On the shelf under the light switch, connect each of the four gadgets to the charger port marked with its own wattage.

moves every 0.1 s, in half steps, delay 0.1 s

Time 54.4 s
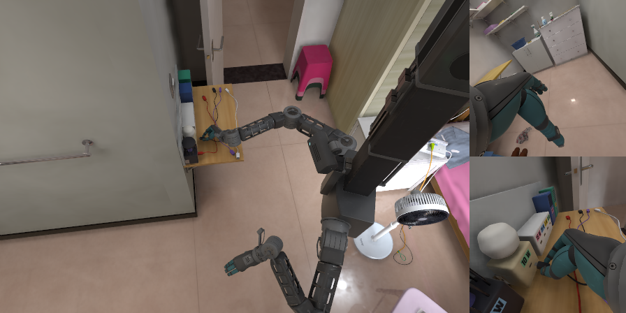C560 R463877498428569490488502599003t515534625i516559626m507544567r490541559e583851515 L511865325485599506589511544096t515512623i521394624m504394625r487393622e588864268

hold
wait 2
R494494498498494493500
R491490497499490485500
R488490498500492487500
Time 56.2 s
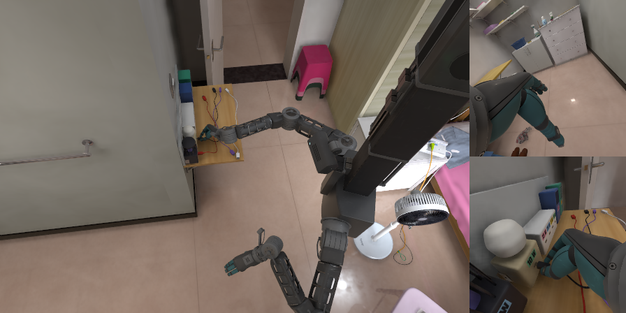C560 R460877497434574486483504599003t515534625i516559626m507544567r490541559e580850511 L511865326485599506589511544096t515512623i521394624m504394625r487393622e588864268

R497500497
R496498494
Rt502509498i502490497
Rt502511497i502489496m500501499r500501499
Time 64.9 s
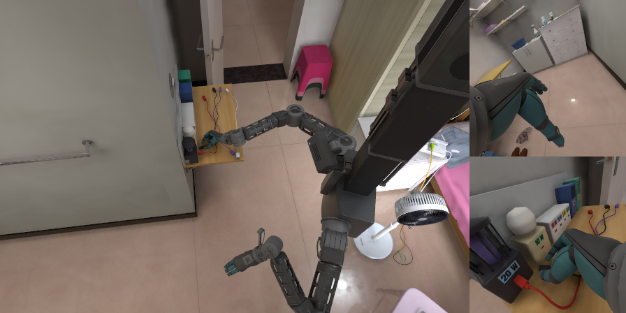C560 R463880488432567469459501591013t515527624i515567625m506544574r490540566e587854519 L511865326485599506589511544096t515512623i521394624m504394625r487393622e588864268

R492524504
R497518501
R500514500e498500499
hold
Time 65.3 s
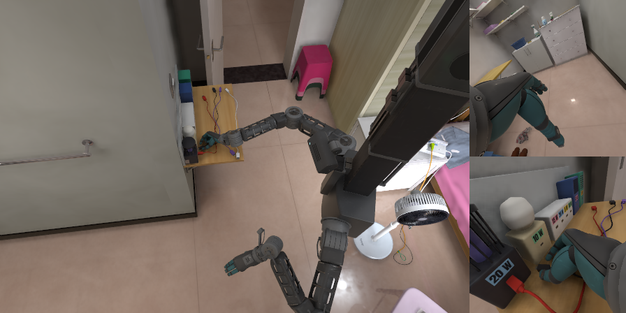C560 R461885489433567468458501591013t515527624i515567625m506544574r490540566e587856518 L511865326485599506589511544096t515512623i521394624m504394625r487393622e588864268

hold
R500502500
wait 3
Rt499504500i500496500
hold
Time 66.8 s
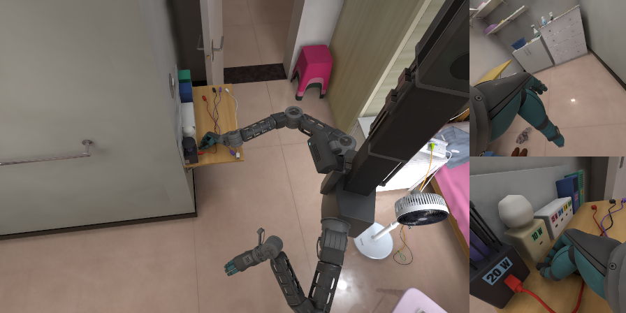C560 R461886489433567468458501591004t516532624i516558626m506544574r490540565e587856518 L511865326485599506589511544096t515512623i521394624m504394625r487393622e588864268

Rt500512496m500500497r500500497
Ri502489496m500500497r500500497
Rt500508498i501493497m500500497r500500497
Rt499505499i500495498m500500497r500500497
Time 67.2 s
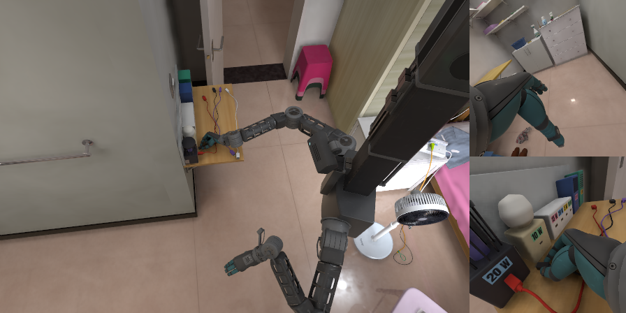C560 R461886489433567468458501591003t516533624i516558625m506544570r490540561e587856518 L511865326485599506589511544096t515512623i521394624m504394625r487393622e588864268

Rm500500497r500501498
R504498499
R510490501i501495499r500502499
R522486503500502500500r500501500
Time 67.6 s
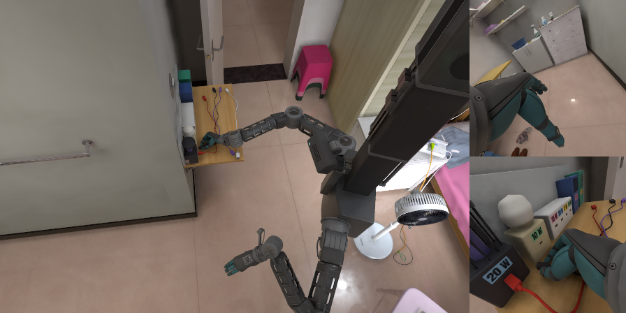C560 R461886489433567468458501591004t515533624i516559625m507544566r490541559e587856518 L511865325485599506589511544096t515512623i521394624m504394625r487393622e588864268

R539488504500504500500
R548486508500510500500t501505499
R550474508500520500500
R539464511499530502500t501506498i501494498e503486505
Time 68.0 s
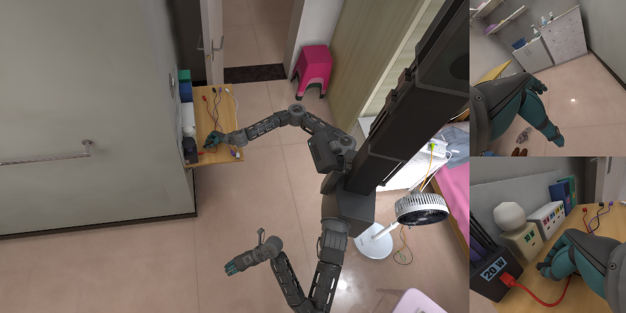C560 R469883490431567472463501593004t515533624i516559626m506544566r490542559e591856522 L511865326485599506589511544096t515512623i521394624m504394625r487393622e588864268

R523464514499534502500e489480494
R501472522500536500500t501507498i501493498
R480486529500534500500i500495499
R466494527500526500500t500506499
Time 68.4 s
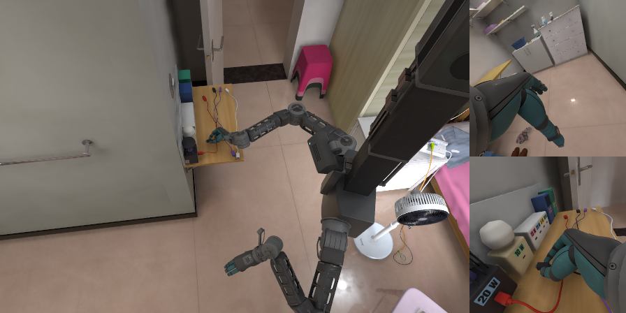C560 R472877495426566489486501599003t516533624i516559626m506544566r490542559e590853522 L511865326485599506589511544096t515512623i521394624m504394625r487393622e588864268

R460502514500516500500
R465504503t500505499i501494498
R473504497m500500501
R484502499
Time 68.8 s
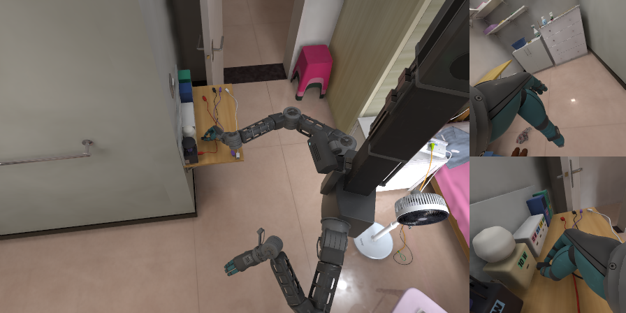C560 R465877498425566496496501600003t516533624i516559626m506544566r490542559e583853515 L511865325485599506589511544096t515512623i521394624m504394625r487393622e588864268

hold
hold
hold
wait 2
R495496496501504498500
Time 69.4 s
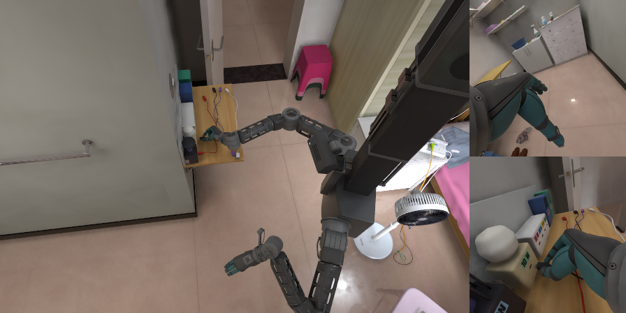C560 R463877498425566496496501600003t516533624i516559626m507544567r490542559e581853513 L511865325485599506589511544096t515512623i521394624m504394625r487393622e588864268

R492494493501506498500
R491494491
R491500497
R491502501
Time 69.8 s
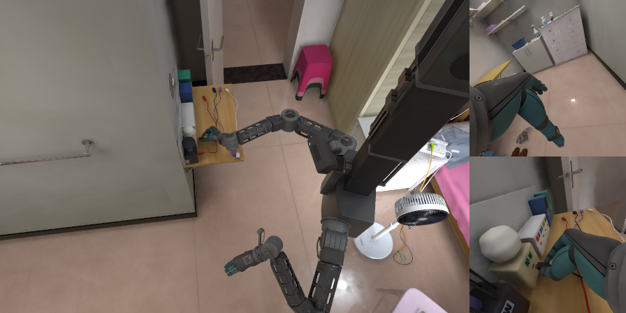C560 R462876496426567498498501600003t516533624i516559626m507544567r490542559e580852510 L511865325485599506589511544096t515512623i521394624m504394625r487393622e588864268

R492504504
R495506503
R496506501
hold
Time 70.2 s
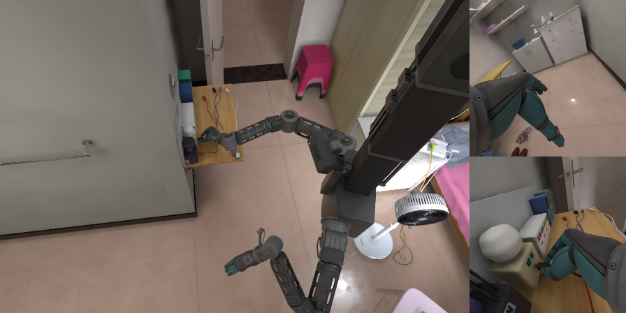C560 R460877497426567498498501600003t516533624i516559626m507544567r490542559e579853509 L511865326485599506589511544096t515512623i521394624m504394625r487393622e588864268

hold
hold
R496498499
R494498498
R494498498
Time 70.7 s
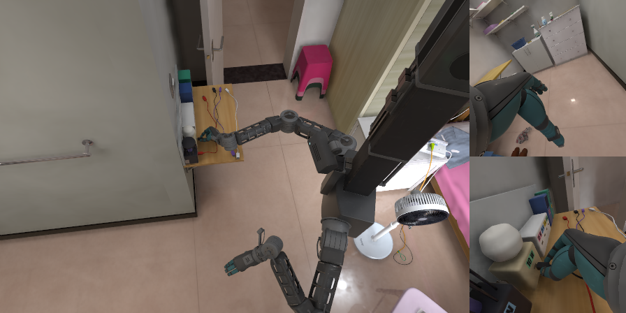C560 R460877497426567498498501600003t515533624i516559626m507544567r490542559e578853509 L511865326485599506589511544096t515512623i521394624m504394625r487393622e588864268

hold
Rt502506498i501493498
Rt502508498i501492498m500500499
Rt502510497i501489496m500500498r500501499
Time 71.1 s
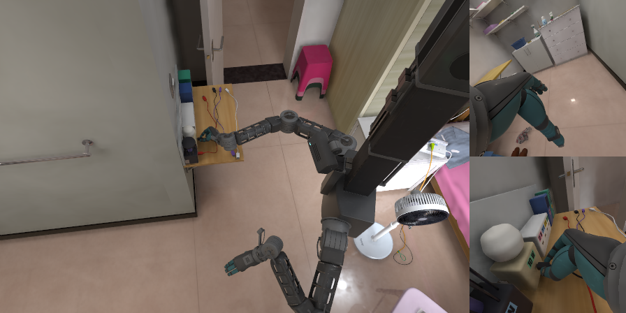C560 R460877497426567498498501600003t515533624i516559626m507544567r490542559e578853508 L512865326485599506589511544096t515512623i521394624m504394625r487393622e588864268

Rt503515495i503484494
Rt502518494i503482493m500501498r500501498
Rt502518494m500501498
hold
Ri503482493r500500499
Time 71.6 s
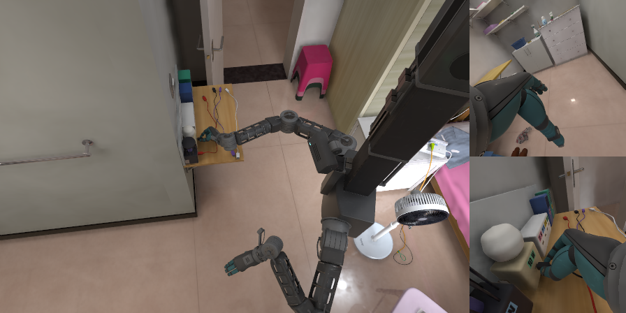C560 R460877497426567498498501600003t516534624i516558625m507545564r490543557e578853508 L512865326485599506589511544096t515512623i521394624m504394625r487393622e588864268

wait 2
R494500500
R490500499
R486498497
R486498497
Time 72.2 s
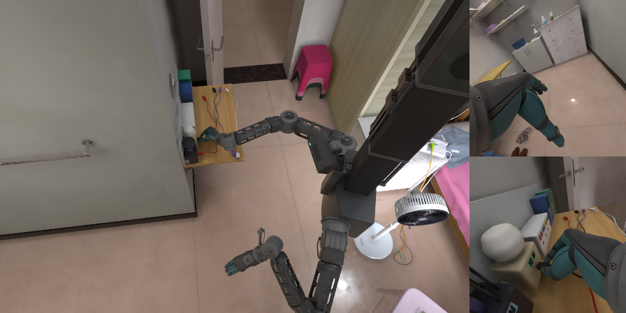C560 R459877497426567498498501600003t515534624i516558625m507545564r490543556e578853508 L512866326485599506589511544096t515512623i521394624m504394625r487393622e588864268

hold
hold
hold
R498498499
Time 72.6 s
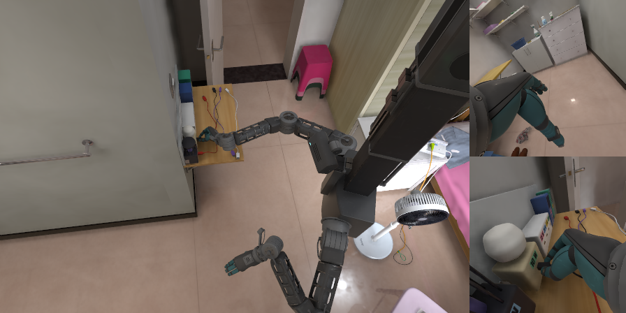C560 R458877497426567498498501600002t515534624i516558625m507545564r490543556e577852507 L512866326485599506589511544096t515512623i521394624m504394625r487393622e588864268

R499498502
R499498502
Rt504518494m500500499
hold
hold
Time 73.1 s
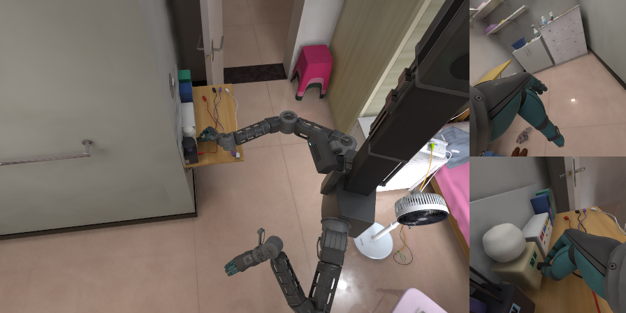C560 R458877497426567498498501600003t515534624i516558625m507545563r490543556e577853507 L512865325485599506589511544096t515512623i521394624m504394625r487393622e588864268

R502500501
R504500501
Rt504515495i503485494
Rt503510497i502491497
Rt503512496i502489496
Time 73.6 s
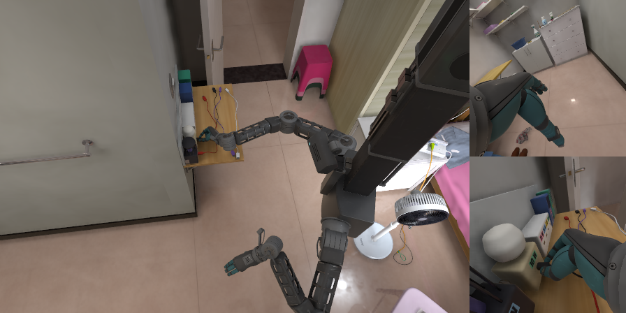C560 R458877497425567498498501600003t516534624i516558625m507545563r490543556e578853508 L511865325485599506589511544096t515512623i521394624m504394625r487393622e588864268

Rt501508498i500492498
Rt501509497i500491497
Ri501491497 Li499500500m500507500r500502500
Li497500500m500533494r500520501
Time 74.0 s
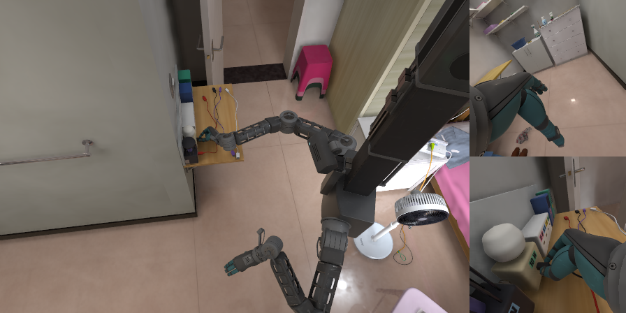C560 R459877497425567498498501600003t516533624i516559626m507545563r490543556e578853508 L511865325485599506589511544096t515512623i521394624m504394625r487393622e588864268

Li495500500m501555473r501551487
Lm502549457r502561457
Li497500500m502526462r502540448
hold
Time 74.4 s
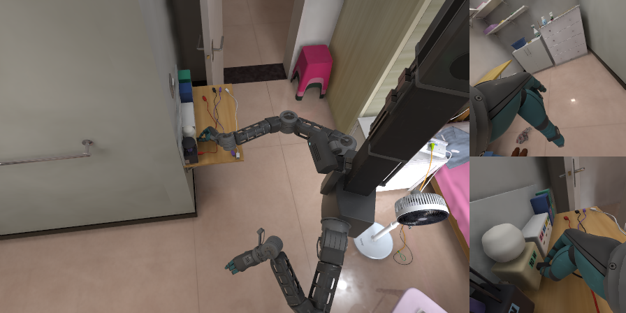C560 R459877497425567498498501600004t516533624i516558625m507545563r490543556e578853508 L511865325485599506589511544074t515512623i517396624m505449598r488447605e588864268

Lm500502493r501501488
Lm500500495r500500495
Rt501507498i501494498 L499500502t500495501i500509501m500500496
R502500501t500503499i500498499 L492496506504504499500t500488501i500516501r500500497
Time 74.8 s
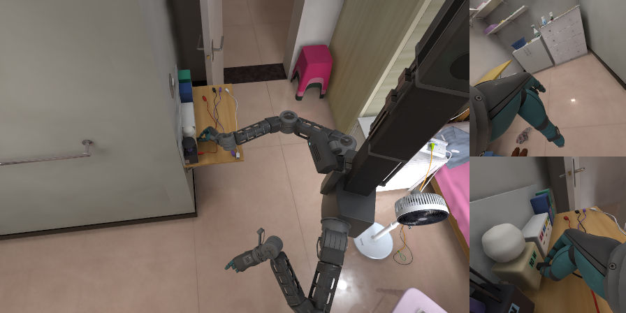C560 R459877497425567498498501600004t516533624i516558625m507545563r490543556e578853508 L511865325485599506589511544071t515512623i515395624m506457577r490460569e588864268

Rt500499500i500501500 L484490511511510499500t500486501i500515501
R501500498t500497500i500503500 L473484518517518499500t500487500i500513500
R503500499t500495500i499505500 L465478522523522499500t500488500i500513500
R506492500t499494500i499508500m500499505r500498504e504490508 L460476525525524500500t500487500i500512500
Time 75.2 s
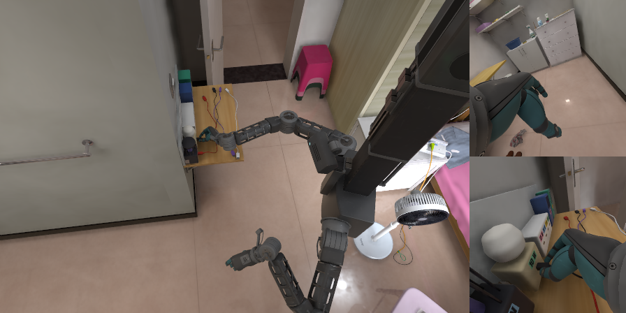C560 R459877497426567498498501600007t516531624i516560626m507545563r490543556e578853508 L508864328486598513592508539047t515497624i515413625m506457575r490460566e587863268

R510482501t499497500i499506500m500499504r500497506 L455474527527526501500t500488500i500512500
R520468503i500503500m500499507r500498507 L454476529528526499500t500489500i500505500
R532460506500498500500r500500506 L454476529528526499500t500491500i500505500
R553460511500494500500m499501504r500500504 L457476528528526499500t500499499i500505499
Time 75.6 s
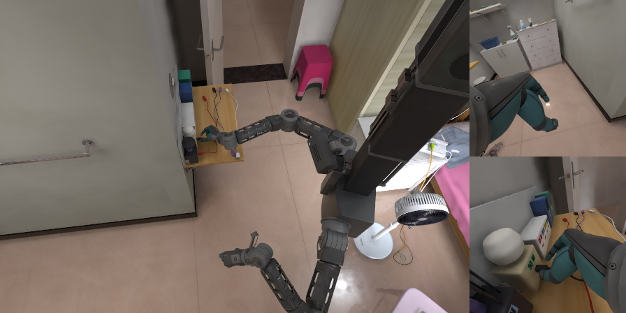C560 R461874497425567498498501600014t515526624i515567626m507544568r490540562e579851510 L500859334491594533597501523025t515482624i515428625m506457575r490460566e584861268

R572466518500490500500m499500502 L459476528527526501500t501485497i502520495m500500498r500499498
R582478521501488498500m500500502e566492568 L462478525525524500500t500496499i500504499m500500499r500499500
R580490520501488498500m500500502e568492563 L465482522521520501500t501481496i502515496m500500498r500500498
R580494518500486500500m500500502e576496561 L469484517519516500500t500504502i499491503m500500501r500500501
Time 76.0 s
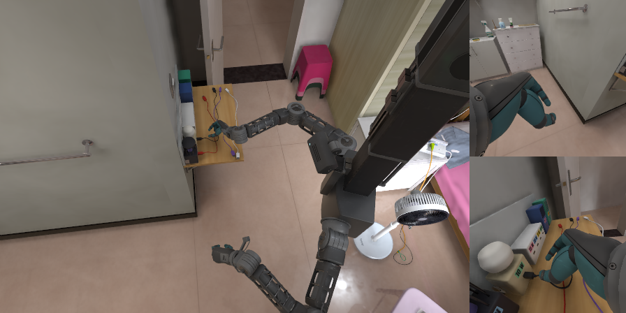C560 R474867500426567494493500600014t515527624i515568626m506544572r490540566e589849522 L492854341499586551600498505007t516471623i516441623m506457573r490459565e582853268

R588494521500484500500m500500502e587500561 L474486515515512501500e475510513
R599492525500484500500e600498561 L480490515513510500500t499509502e474518515
R606494525498482499500e610494556 L491496509506506500500e484512509
R604498522498480499500e617492548 Le495504503
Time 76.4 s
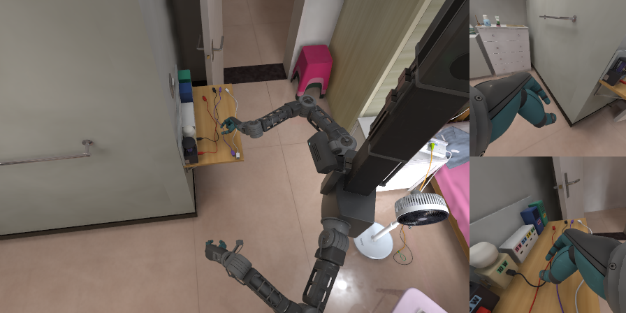C560 R492865504426566487482500598014t515527624i515568626m506543574r490540566e606849534 L486850344505580560600498495014t515474624i516433626m506457574r490459566e577853270

R604504518501478498500e620488538
R602516509501478498500
R596532498500476500500
R580550487500474500500
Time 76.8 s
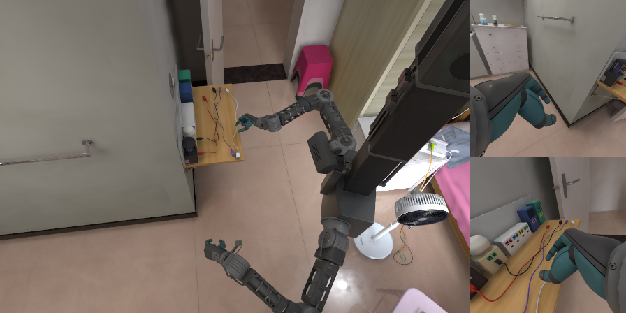C560 R514866507430567477468500595014t515527624i515568626m506543574r490540566e631847543 L486850345505579561600498494015t515475624i515432626m506457574r490459566e577853270

R556570470500472500500
R534582456498474499500
R523590449498476499500
R523590449500476500500
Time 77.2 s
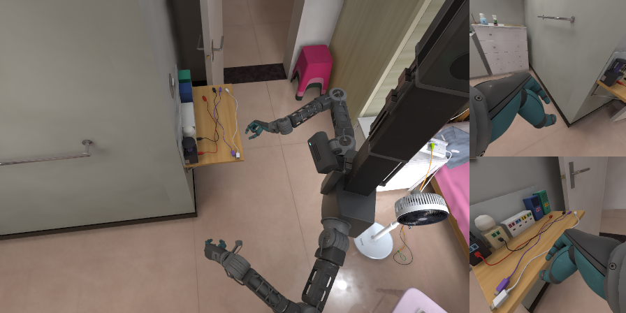C560 R527879501435567464452500587014t515527624i515568626m506543574r490540566e647847544 L486850345505579561600498494015t515475624i515432626m506457574r490459566e577853270

R527590452500476500500
R529590453500478500500
R529590451501478498500
R532588448501478498500
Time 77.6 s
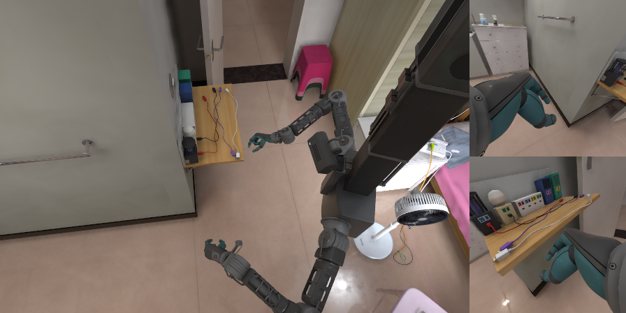C560 R532897491442567454438500578014t515527624i515568626m506543574r490540566e649850544 L486850345505579561600498494015t515475624i515432626m506457574r490459566e577853270

R536584449500478500500
R544580449500480500500
R549576447500480500500e495518496
R553572444498480499500
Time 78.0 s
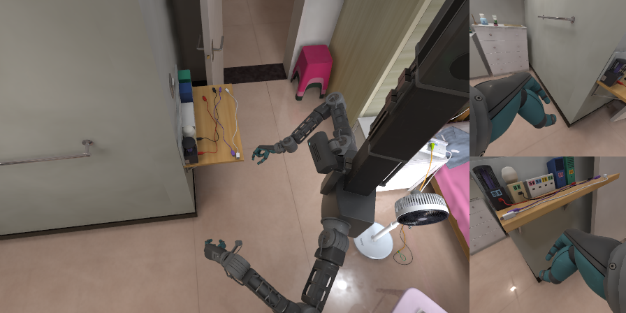C560 R540915480450567446427500568014t515527624i515568626m506543574r490540566e649855543 L486850345505579561600498494015t515475624i515432626m506457574r490459566e577853270

R554570444500478500500
R558570446500478500500
R561568444500478500500
R560566446500480500500
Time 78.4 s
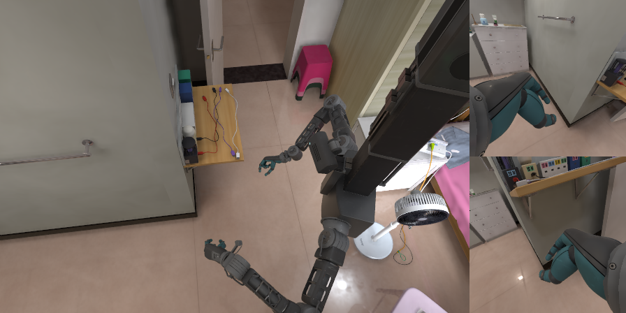C560 R552929468458567439417500556014t515527624i515568626m506543574r490540566e648859542 L486850345505579561600498494015t515475624i515432626m506457574r490459566e577853270

R560566446500480500500
R558564446500478500500
R558564448500478500500e491534491
R553556455500482500500e488528492
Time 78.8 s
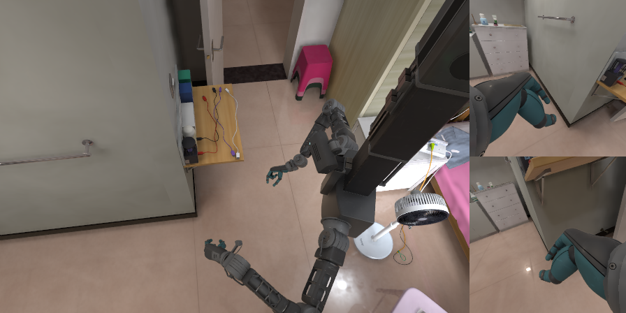C560 R564943457468567433410500544014t515527624i515568626m506543574r490540566e648866540 L486850345505579561600498494015t515475624i515432626m506457574r490459566e577853270

R539542465500486500500e492524493
R527528477501490498500
R512514489 L500500500
hold
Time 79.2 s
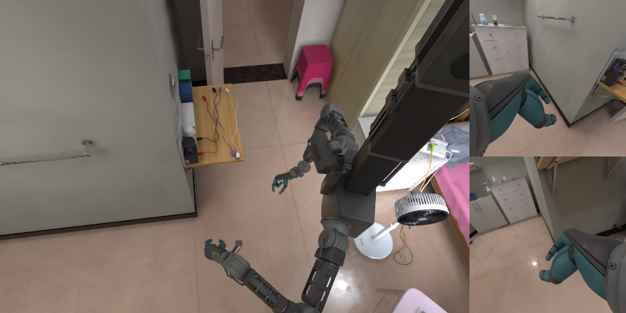C560 R573952449475567430406500534014t515527624i515568626m506543574r490540566e647872539 L486850345505579561600498494015t515475624i515432626m506457574r490459566e577853270

hold
hold
B501499501
B502496502
B504491503
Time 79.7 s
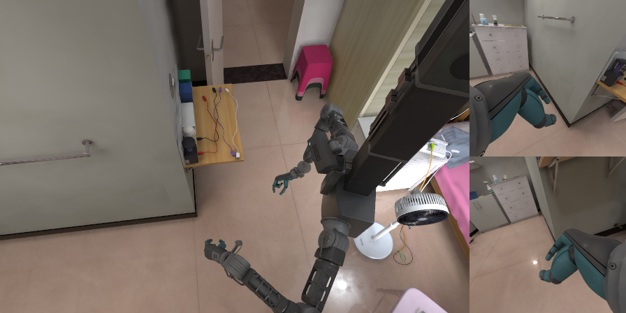C560 R574953449476567430406501533014t515527624i515568626m506543574r490540566e646872539 L486850345505579561600498494015t515475624i515432626m506457574r490459566e577853270

B505487505
R500500506 B507483507
B509479509
B510475510
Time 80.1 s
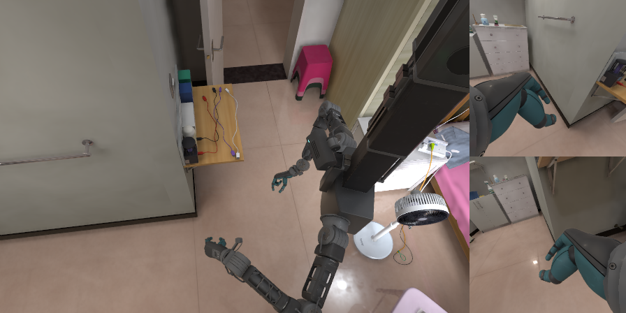C560 R572953453477567430405501532014t515527624i515568626m506543574r490540566e644872544 L486850348505579561600498495015t515475624i515432626m506457574r490459566e578853274

B511471512
B513467513
B514463515
B515459516
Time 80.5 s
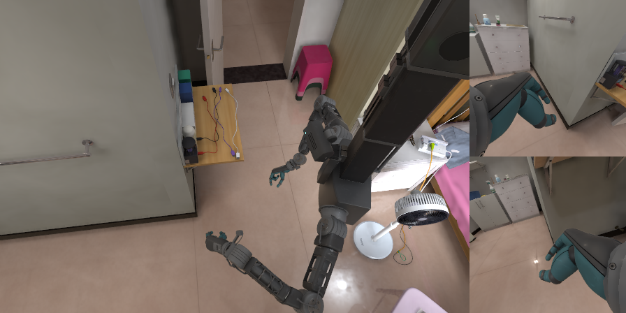C560 R569953463479567429404501529014t515527624i515568626m506543574r490540566e638872556 L486850355503579561600498498015t515475624i515432626m506457574r490459566e581853285

B516456517
B516453519
B516449520
B517446521
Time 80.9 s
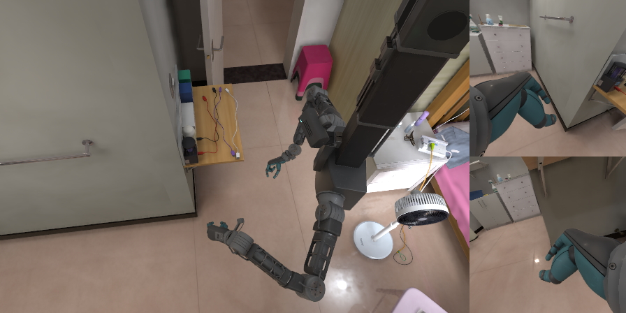C560 R564953478482567428403501525014t515527624i515568626m506543574r490540566e628872575 L487850366500579561600498503015t515475624i515432626m506457574r490459566e584853301

B517443522
B517440524
B516437525
B516435526
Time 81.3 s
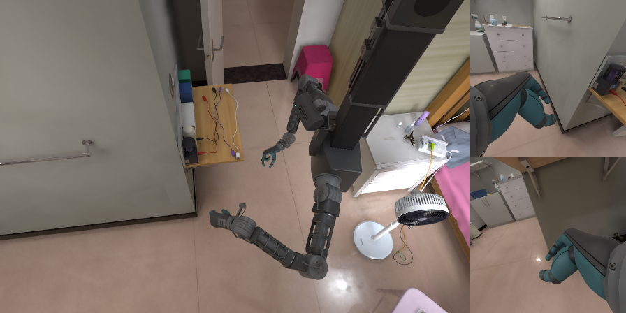C560 R559953498487567427402501518014t515527624i515568626m506543574r490540566e616872598 L488850381496579561600498510015t515475624i515432626m506457574r490459566e590853322

B515432526
B514430527
B513429528
B512428529
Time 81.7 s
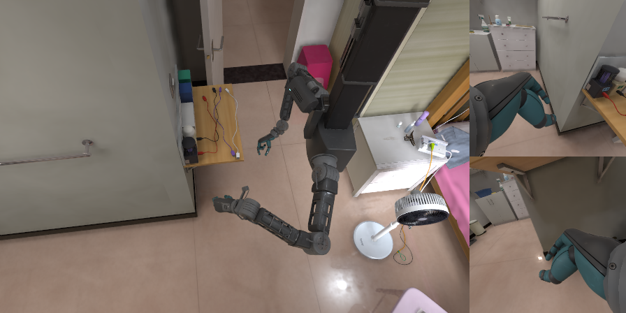C560 R552953520492567426401501511014t515527624i515568626m506543574r490540566e602872625 L491850398491579560599498517015t515475624i515432626m506457574r490459566e597853347

B511426529
B509425530
B508425530
B506425530
